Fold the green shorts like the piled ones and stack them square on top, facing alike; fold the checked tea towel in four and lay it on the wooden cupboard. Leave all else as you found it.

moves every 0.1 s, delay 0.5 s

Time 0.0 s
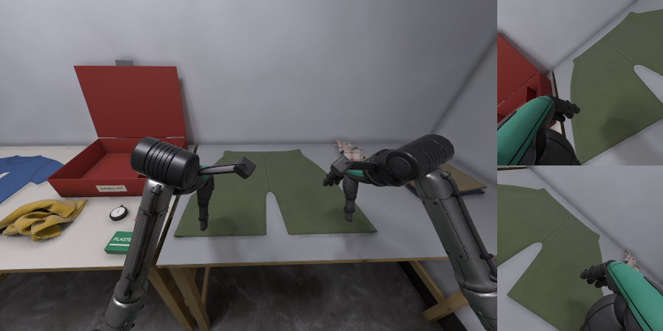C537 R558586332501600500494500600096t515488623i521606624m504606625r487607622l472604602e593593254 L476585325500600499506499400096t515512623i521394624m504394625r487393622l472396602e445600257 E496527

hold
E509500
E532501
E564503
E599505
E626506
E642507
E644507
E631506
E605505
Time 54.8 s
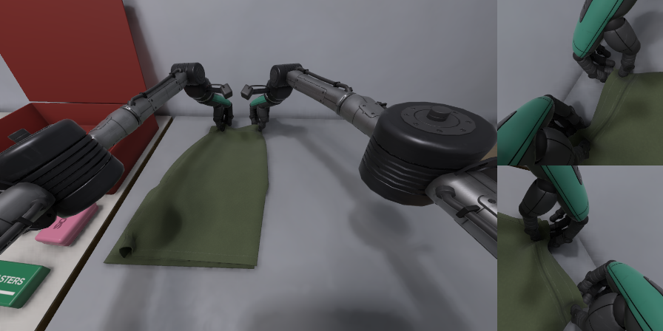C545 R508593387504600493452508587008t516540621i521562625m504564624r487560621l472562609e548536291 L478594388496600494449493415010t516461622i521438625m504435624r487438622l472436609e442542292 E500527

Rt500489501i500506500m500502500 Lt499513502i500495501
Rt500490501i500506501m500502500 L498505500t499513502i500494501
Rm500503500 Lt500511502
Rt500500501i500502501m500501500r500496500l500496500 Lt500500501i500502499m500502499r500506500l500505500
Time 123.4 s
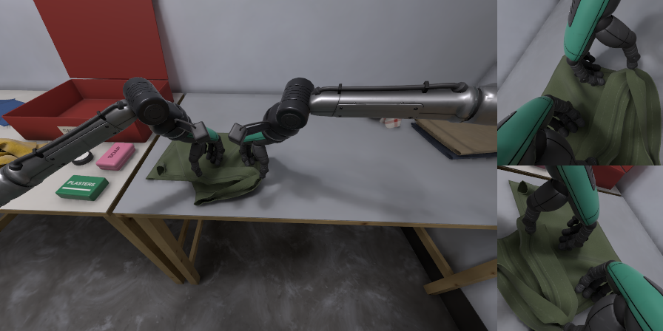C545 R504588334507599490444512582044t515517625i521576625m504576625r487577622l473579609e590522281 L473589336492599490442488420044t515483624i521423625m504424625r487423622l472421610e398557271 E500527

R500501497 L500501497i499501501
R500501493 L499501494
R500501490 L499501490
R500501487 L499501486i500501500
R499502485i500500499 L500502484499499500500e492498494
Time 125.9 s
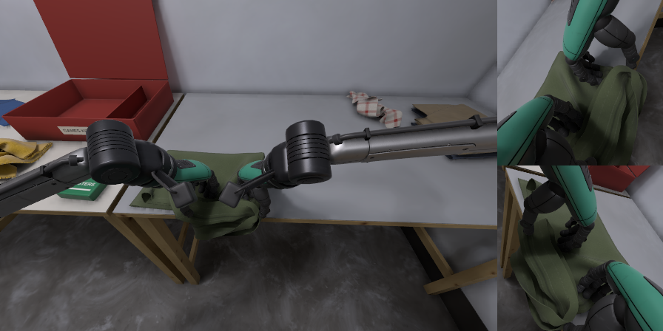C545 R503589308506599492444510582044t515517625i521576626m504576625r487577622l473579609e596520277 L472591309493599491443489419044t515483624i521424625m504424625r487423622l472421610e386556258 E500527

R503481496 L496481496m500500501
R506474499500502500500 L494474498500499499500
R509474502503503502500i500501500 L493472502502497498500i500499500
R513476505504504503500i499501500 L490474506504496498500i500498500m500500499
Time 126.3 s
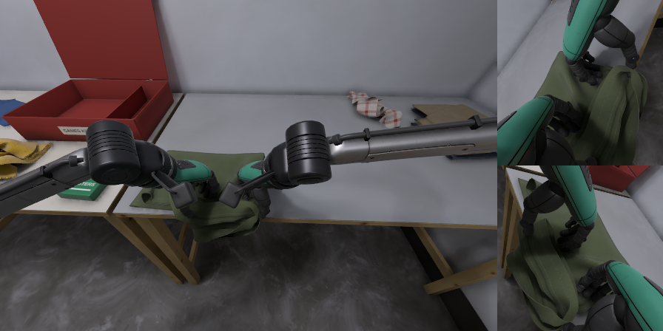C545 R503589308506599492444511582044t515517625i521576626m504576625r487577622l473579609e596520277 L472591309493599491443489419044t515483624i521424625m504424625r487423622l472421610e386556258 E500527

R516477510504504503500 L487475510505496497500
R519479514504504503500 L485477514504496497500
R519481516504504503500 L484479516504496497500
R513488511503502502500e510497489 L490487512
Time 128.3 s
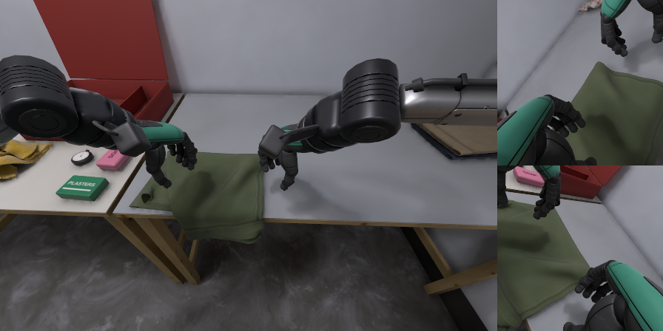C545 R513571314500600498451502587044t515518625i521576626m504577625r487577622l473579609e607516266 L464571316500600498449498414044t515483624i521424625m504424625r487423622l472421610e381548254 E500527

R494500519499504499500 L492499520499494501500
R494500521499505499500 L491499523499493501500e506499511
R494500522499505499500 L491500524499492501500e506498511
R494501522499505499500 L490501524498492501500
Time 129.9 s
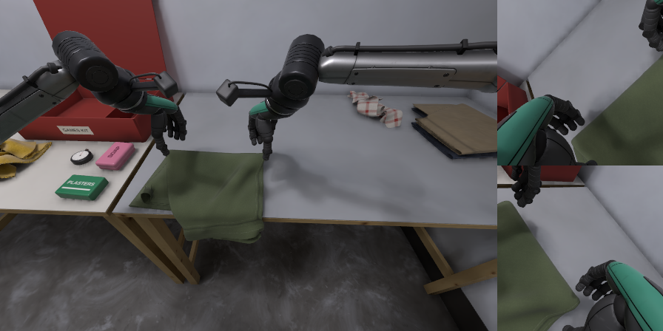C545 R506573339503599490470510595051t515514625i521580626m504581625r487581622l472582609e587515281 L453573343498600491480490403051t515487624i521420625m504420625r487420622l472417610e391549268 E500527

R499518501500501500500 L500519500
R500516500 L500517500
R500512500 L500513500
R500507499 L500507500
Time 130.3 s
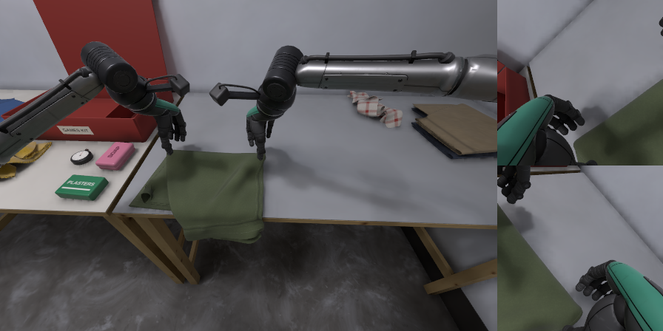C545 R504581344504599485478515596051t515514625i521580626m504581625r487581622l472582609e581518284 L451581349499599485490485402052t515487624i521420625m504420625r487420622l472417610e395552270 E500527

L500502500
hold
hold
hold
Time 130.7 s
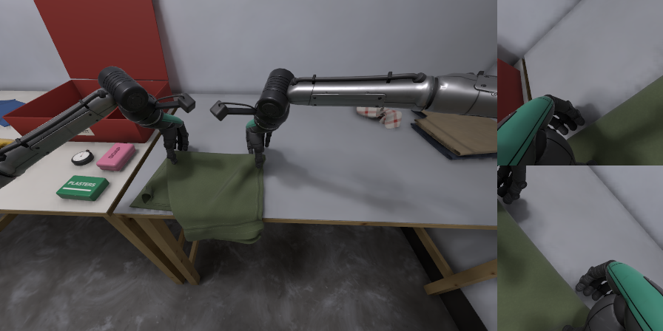C545 R504588345504599485479516597051t515514625i521580626m504581625r487581622l472582609e580521285 L451589349499599484492484402052t515487624i521420625m504420625r487420622l472417610e395554269 E500527

R501501500 L500501499
R501503500 L500502499
R500504499 L500503499
R500504499 L500504499
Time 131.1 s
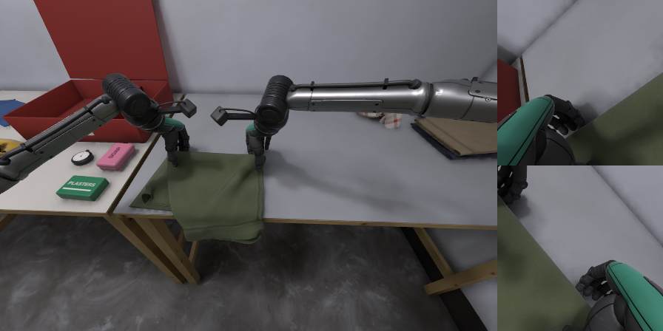C545 R504589344504599485479516597051t515514625i521580626m504581625r487581622l472582609e580521285 L451591349499599485492484402052t515487624i521420625m504420625r487420622l472417610e395555269 E500527

R500504499 L500504499
R500504499i500501500 L500504499
L500504500
R500504499t499499500 L500504500
L500504500
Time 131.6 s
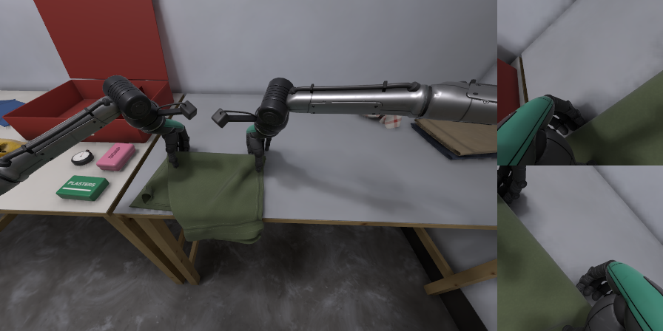C545 R504591344504599485479516597051t515514625i521580626m504581625r487581622l472582609e580522285 L451592349499599485492485402052t515487624i521420625m504420625r487420622l472417610e395555269 E500527

R501505499 Li500499500
L500504499i500498501
Ri501502500 Lt500500501
hold
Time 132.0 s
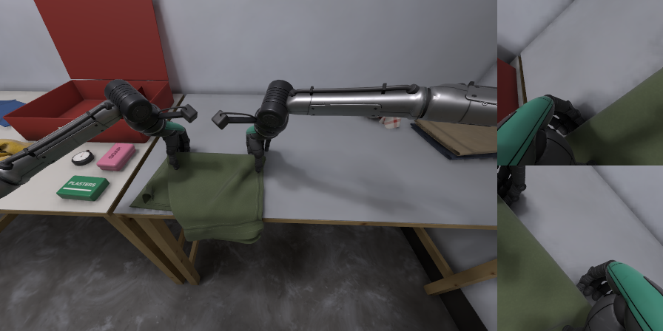C545 R504591345503599486479515597052t515514625i521580625m504581625r487581622l472582609e581522286 L451593349499599485492485401051t515487624i521421625m504420625r487420622l472417610e395556269 E500527

R500504500 L500505500i500498500
hold
hold
Rt500503499i500498500m500497500r500497500l500497500 Lt500497499i500501500m500502500r500503500l500501500
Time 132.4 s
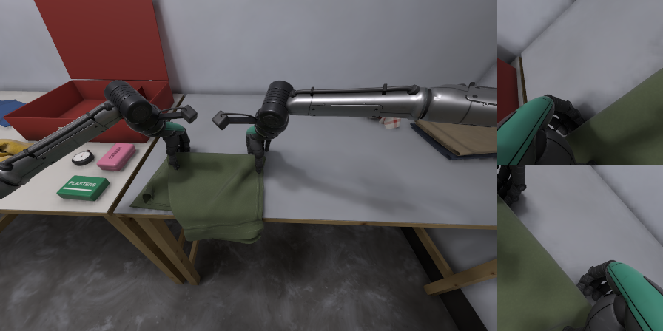C545 R504591345503599486479514597052t515513625i521580625m504581625r487581622l472582609e581523286 L451593349499599486492486401052t515487624i521421625m504420625r487420622l472417610e394556269 E500527

Rt500504499m500499500r500494500l500495500 Lt500496499i500502500m500501500r500506500l500506500
R500505499t501514499i500493500m500497500l500495500 Lt501486498i500507500m500503500
R500504499t502523496i500487499m500494499r500496500l500496500 Lt502476495i500513498m500506499r500504500l500505500
Rt502524495i500485498m500493499r500497500l500497500 Lt502476495i500515498m500507499r500503500l500503500
Rt502521494i500485498m500491499r500495500l500495500 Lt502474492i500517496m500510498r500505500l500505500
R500503500t501511498i500492499m500493500r500493500l500493500 L500503500t501484495i500511498m500509499r500507500l500507500
R500503500t500505500m500495500r500493500l500493500 L500503500t501492498r500507500l501507500
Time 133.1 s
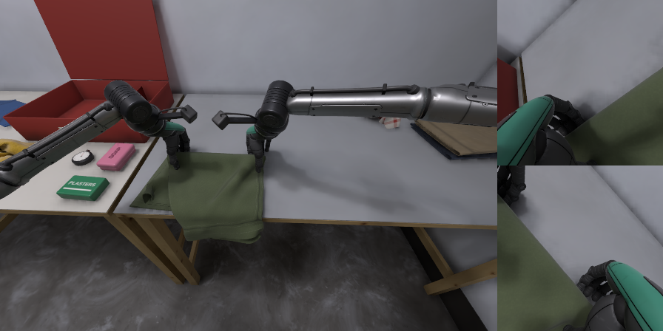C545 R504591345503599486479514597048t515516624i521579625m504579625r487577622l472579609e581523286 L451593349499599486492486401048t515485624i521421625m504421625r487424622l472421610e394556269 E500527

R500504500t500500501i500497500m500497500r500493500l500494500 Lt500500501i499505500m500503501r500506500l501506500
Rt499498501r500494500l500495500 L499504499t500502502i500504500r500505500l500505500
Rt499496501i500498500 Lt499504502i500503500r500504500
Rt499495502i500499501m500499501l500498500 Lt499505502i500502500r500504500l500503500
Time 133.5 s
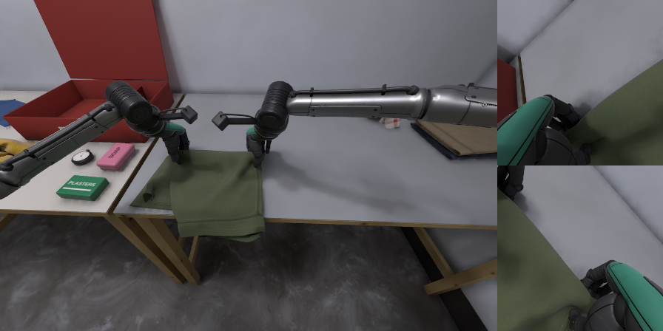C545 R504592344503599485479515597014t517538620i521565624m504570624r487571622l472573609e581523286 L451593349499599485492485401011t516460619i521436623m504431623r487429622l472427610e395556268 E500527

L500505499t499505502m500501500
Rt499495501i500501500r500500499l500501500 Lt499506502i500501500r500500499l500500499
Rt499495502m500498500r500502499l500502500 Lt499508503i500499501m500501501r500497500l500497500
Rt500499501i500499500m500499500r500497500l500498500 Lt499504502m500499501r500501500l500500499
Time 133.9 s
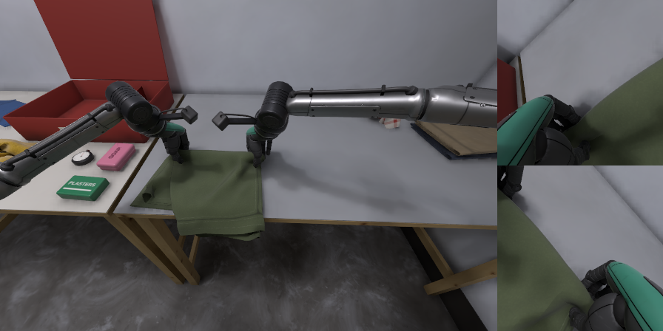C545 R504592345503599485479515597014t516537622i521564624m504566624r487564622l472565609e580523286 L451594349499599485492485401011t516461621i521436624m504434624r487436622l472435610e394556268 E500527

Rt500506499i500495499m500498499 Lt500496499i500503499m500501499l500502500
R500505499t501511497i500492499m500497499 Lt501491498i500506498m500503499r500503500
R500505499t501513496i499491498m500496499l501498500 Lt501490497i500507498m500504499
Rt502523491i499486496m500494498 Lt502481492i499512496m500506498
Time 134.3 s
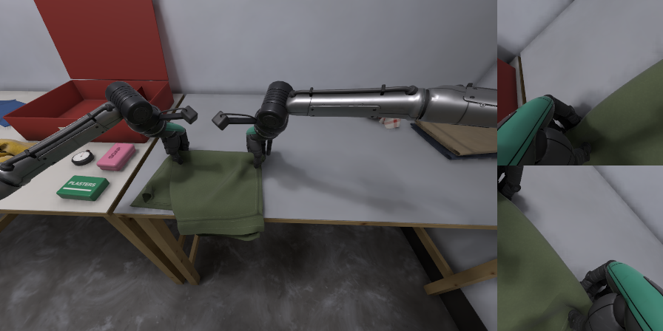C545 R504592345503599485479515597017t516533623i521564625m504565625r487563621l472565609e580523286 L451593349499599485492485401013t516464622i521437625m504435625r487437621l472436609e395556269 E500527

Rt504531485i499482493m500491497r501498500l500498500 Lt504470485i499518493m500509497r500501500l500501500
Rt505534481i499479491m500490496 Lt505468482i499520492m500509496
Rt505533481m500490496r500497499l500498500 Lt505468482m500509497r500502500l500501500
Rt505533481i500478491m501490496r500497499 Lt505468482i499521492l500501500
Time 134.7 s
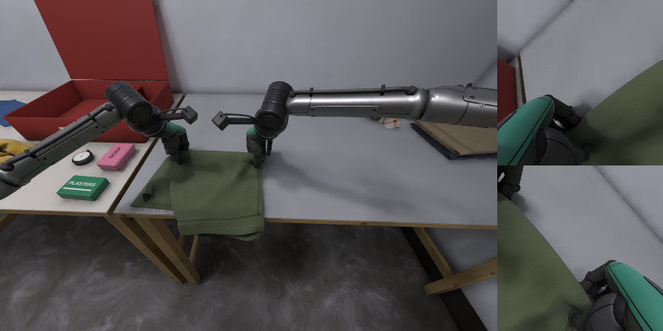C545 R504592345503599485479515597011t516536623i521561625m504563625r487560622l472562609e580523286 L451593349499599485492485401009t515462622i521438624m504437624r487439622l472438609e394556269 E500527

Rm501490496r500497499 L499505501i500522491m501509497r500502500l500502500
Rl500499500 Lm501510496r500502500
R500505500i497477491m500489496r500497500l500499500 Lt506467481i500523491r500502500l500502500
Rt504533481i496478490l500499500 Lm500510496r500502499
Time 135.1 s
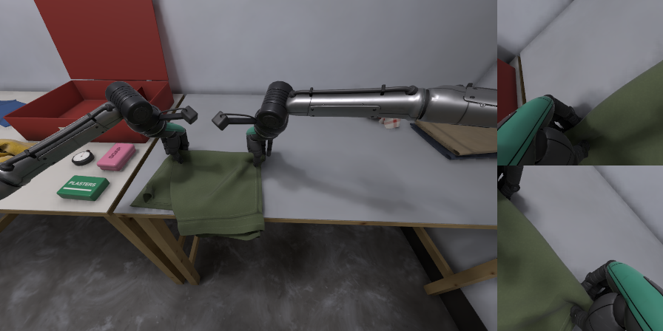C545 R504591345503599485479515597005t515541621i518561624m503561624r487560622l472560609e580523286 L451593349499599485492485401005t515459621i520439624m504439624r487440622l472439609e394556269 E500527

Ri495478490l500499500 Lm500510496
Ri493478490m501488495r500498499l500498500 Li502524490
Ri491480491m501487495 Lr500501500l500501500
R499505501t504534481r501497499
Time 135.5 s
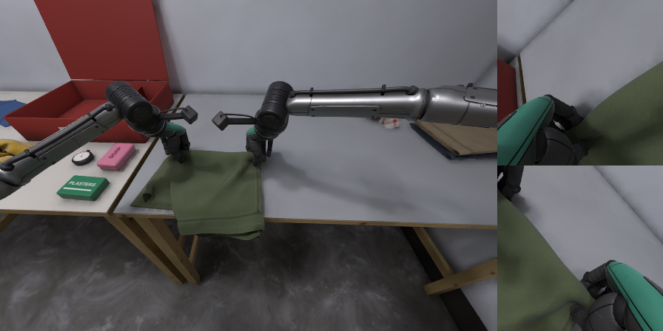C545 R504591345503599485479515597004t517541621i525560625m504561624r487558622l472559609e581523286 L451593349499599485492485401004t516458621i522439625m504440624r487442622l472441609e394556269 E500527

Ri494477490 Lt505467481i502525490
hold
Ri499474489m501486494l500499500 Lm501510496
Lr500501500
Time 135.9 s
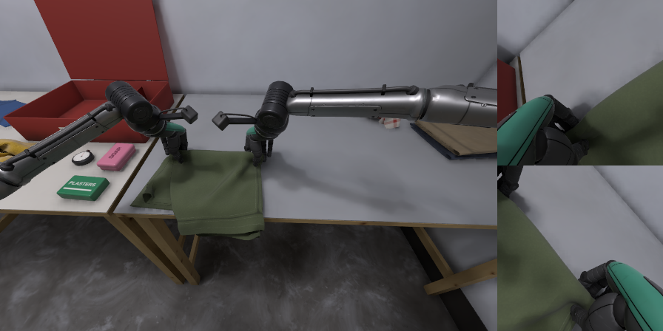C545 R504591344503599485479515597004t516542621i526559625m504562625r487557622l472557609e581523286 L451593349499599485492485401003t516458621i518438625m504441624r487444621l472442609e394556269 E500527

hold
R501505501t506534480r500496499 L498505501t505466480l500501500
R501502501 L498503501
R500499501 L498499501
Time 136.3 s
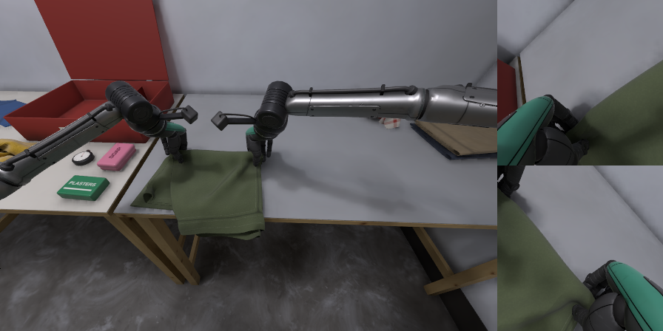C545 R504591344503599485479515597003t514543621i521560626m504561626r487557622l472556609e580523286 L451593349499599485491485401002t515458621i515439625m504442624r487444621l472442609e395556269 E500527

R500495502m500486494 L499495502
R500491502 L499490502i504525490
R501487502m501486494l500499500 L499485502r500501500
R501484502t506535479i496474488 L499482502500499501500t505466480m500510496
R501482503502500500500 L500481502501499501500i502525489l501501500
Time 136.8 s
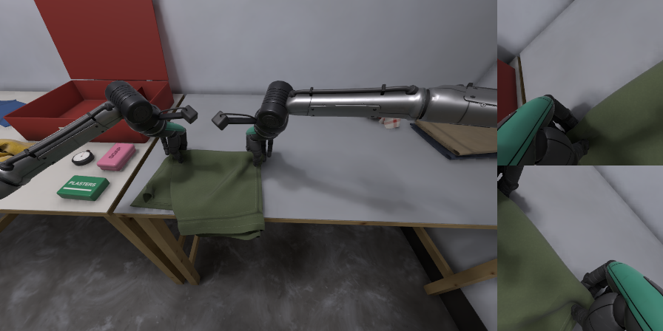C545 R504591344503599485479515597003t515542621i523560626m504561626r487555622l472555609e581523286 L451593349499599485491485402002t515458622i516439625m504442624r487445622l472443609e395556269 E500527

R500482503503500501500 L500482503503500500500
R500483504503500501500 L500483504504500500500t504466479i500526489r500501500
R500483504503500501500 L500482504504500500500m501511495
R501482505504500501500 L501482505504500500500r500501500
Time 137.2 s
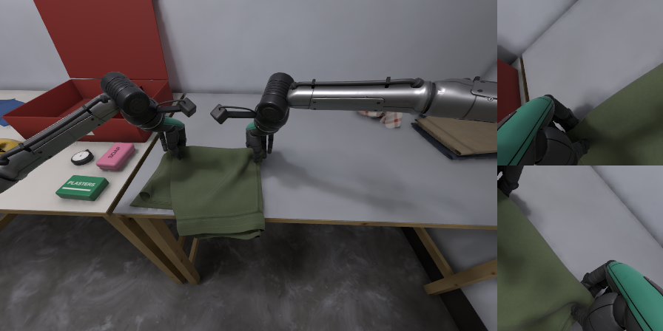C545 R504587345504599485479516597003t515542622i523560626m504561626r487554622l472555609e581521285 L451588349499599485492484402002t516457622i517439625m504442624r487445622l472443609e395554270 E500527

R501482505504500501500m500485493e502490497 L501482505504500499500t503465479m501511495l500501500
R501483506504500501500 L501484505503500499500
R501485506503500500500 L501485505503500500500r500501500
R501487505502500500500 L501488505503500500500m501512495
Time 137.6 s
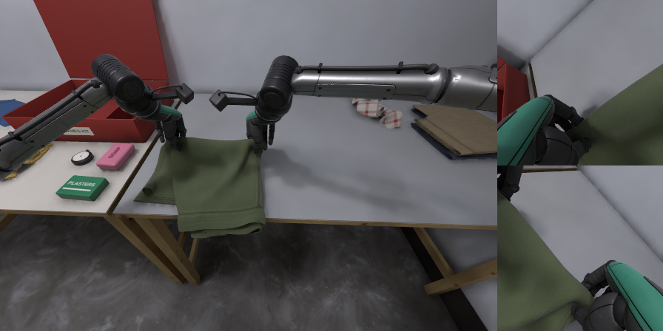C545 R504580346503599488479512597003t515543622i522560626m505561626r487554622l472554609e582519284 L451581351498599488493488401002t519457622i523439626m503441624r487446622l473444609e395552271 E500527

R501490504502500501500 L501491504i497527488
R500494502 L500494502501500500500
Lt503464478
Lm502511495r500501500
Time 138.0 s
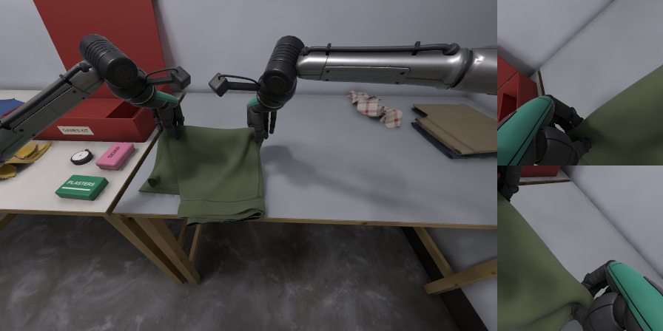C545 R505571349502600495479506598003t515543622i522560626m504561626r487554622l472554609e583515283 L452573353499600494492494400001t519457622i523439626m503442625r487446622l473445609e396550272 E500527

hold
Ll500501500
Li500528488
R501498500 L500499500
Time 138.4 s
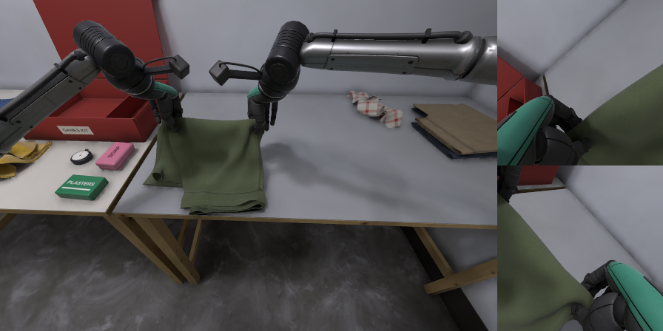C545 R504569350501600496479504598003t515543622i522560626m504561626r487554622l472554609e583514283 L452570355499600496492496400001t518457622i520439626m503443625r487447622l473445609e396549272 E500527

R501494501501500500500 L500495501501500500500
R501489502502500500500 L500489501502500500500
R500485502503500501500 L500484502503500499500
R500481502504500501500 L500481502504500499500
R500478503504500501500 L500479503504500500500e499491501
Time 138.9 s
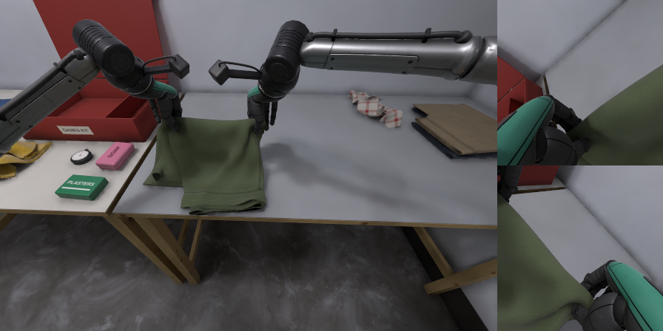C545 R505569350501600496479504598003t515543622i522560626m504561626r487554622l472554609e583514283 L452570355499600496492496400001t518457622i520439626m504442625r487448622l473446609e397549272 E500527

R500477504504500501500 L500477503505500500500
R501476504504500501500 L500476504505500499500
R501476503505500501500 L500476504505500499500
R500476504505500501500e501491497 L500476504504500500500
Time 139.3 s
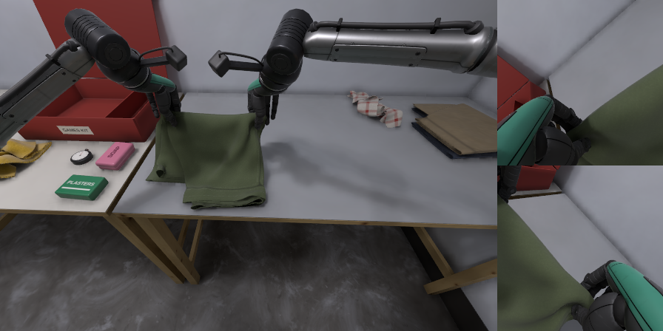C545 R505563351500600500479500598003t515543622i522560626m504561626r487554622l472554609e583513282 L452565356500600500492500400001t518457622i520439626m504442625r487448622l473446609e397548273 E500527

R500477504504500501500e501490495 L500477503504500500500
R500478503504500501500 L500478502504500500500
R501482502503500501500 L499483502504500500500
R501484502503500501500 L500484503
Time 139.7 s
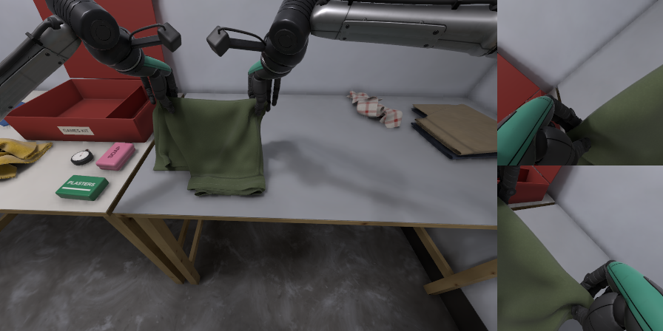C545 R505554353499600506478494597003t515543622i522561626m504561626r487554622l472554609e584510281 L452555358501600507492507401001t518457622i520439626m504442625r487448622l473446609e397545274 E500527

R501489501 L500489501502500499500m500512494
R500494500 L500494500
L499498500501500500500
L500500500
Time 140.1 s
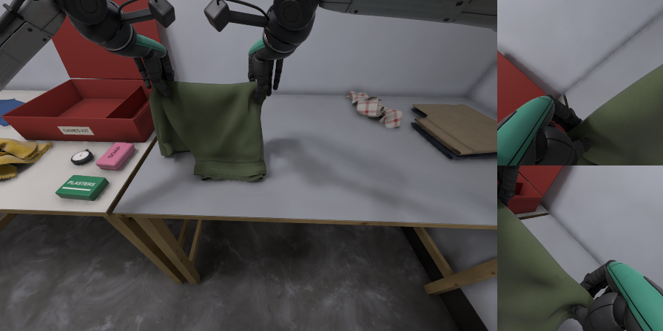C545 R505546355498599512478488597003t515543622i522561626m504561626r487554622l472554609e584507279 L452547360501599512492512401001t518457622i520439626m504442625r487448622l473446609e398542275 E500527

hold
hold
hold
R500499500
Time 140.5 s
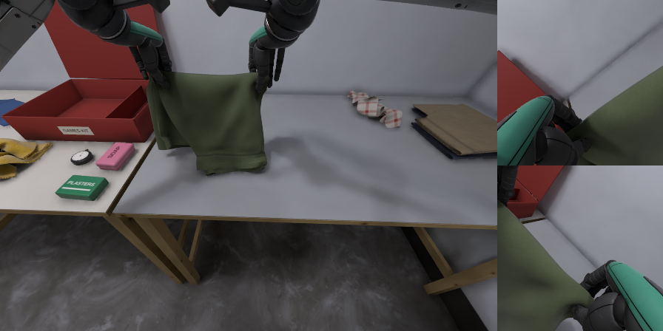C545 R505543355497599513478487597003t515543622i522561626m504561626r487554622l472554609e584506279 L452544360501599514492514401001t518457622i520439626m503442625r487448622l473446609e398541275 E500527

hold
hold
hold
hold
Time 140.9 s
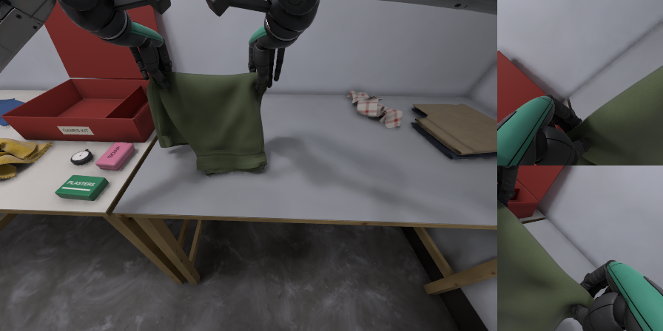C545 R505543355497599513478487597003t515543622i522561626m504561626r487554622l472554609e584506279 L452544360501599514492514401001t518457622i520439626m503443625r487448622l473446609e398541275 E500527

hold
hold
hold
hold
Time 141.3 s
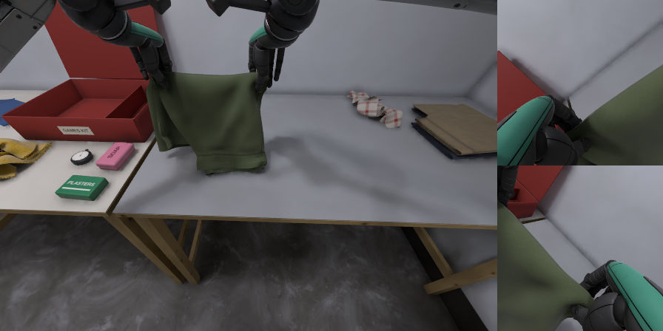C545 R505543356497599513478487597003t515543622i522561626m504561626r487554622l472554609e584506279 L452544360501599514492514401001t518457622i520439626m503443625r487448622l473446609e398541275 E500527

hold
hold
hold
hold
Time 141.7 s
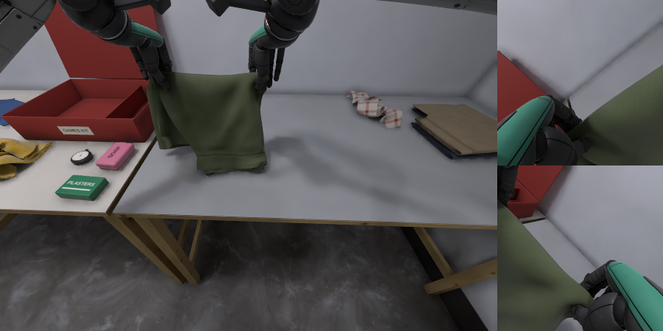C545 R505543356497599513478487597003t515543622i522561626m504561626r487554622l472554609e584506279 L452544360501599514492514401001t518457622i520439626m503443625r487448622l473446609e398541275 E500527

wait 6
R500493499501501500500 L500493499
R500486498 L499486499
R499479497 L499479498501501500500
R498475495501501500500 L498476497
R496472494502501501500e494487497 L497472496501501500500
R495471494502502501500e495486495 L495471496502501500500
R494472493 L494472496
R493474492501501500500 L494475495501501500500
R492478491501501500500 L494477495501501500500e499489499
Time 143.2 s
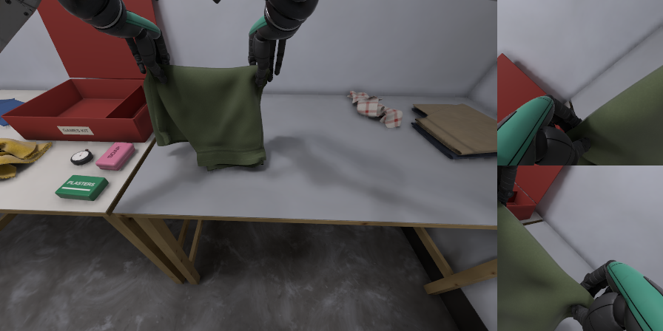C545 R505537355497599514479486597003t515543622i522561626m504561626r487554622l472554609e583504279 L452539360501599514491515401001t518457622i520439626m503443625r487448622l473446609e399538276 E500527

R492480491502502501500 L493480495501502500500e497489497
R490482490 L491482495501502500500
R488483488501502500500 L489483494501502500500
R485484487501503500500 L486484493501502500500
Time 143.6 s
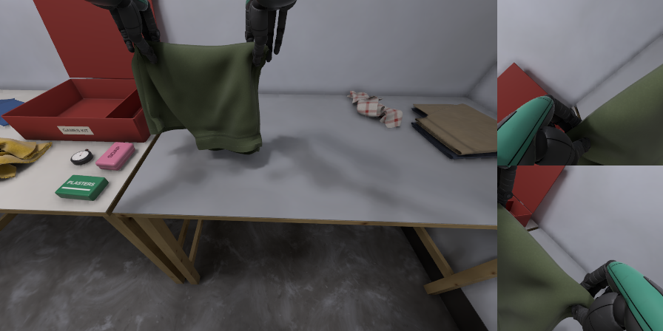C545 R502525352497599516481483597003t515543622i522561626m504561626r487554622l472554609e580499277 L449526359502599516490516402001t518457622i520439626m503443625r487448622l473446609e400534277 E500527

R483484486 L484485493501503500500
R481485485501502500500 L483486492501503500500
R480487483501502500500 L482487491501503500500
R477488482501502500500 L480488490501502500500
